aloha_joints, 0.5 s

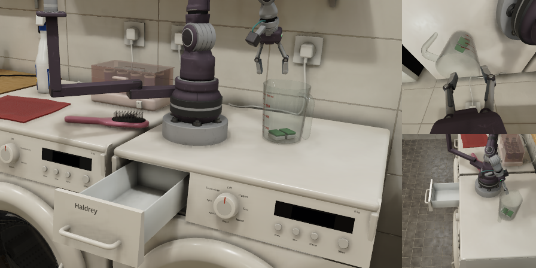R joints -18 -7 12 130 -40 52 100, 83 165 188, -22 30 -93, -63 -77 -10, 50. Camera 1032 -396 371, -88 35 -32, 36 93 4
[-0.308, -0.119, 0.206, 2.274, -0.694, 0.912, 1.753, 0.55]

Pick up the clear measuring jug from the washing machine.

[-0.285, -0.076, 0.174, 2.325, -0.743, 0.928, 1.633, 0.55]
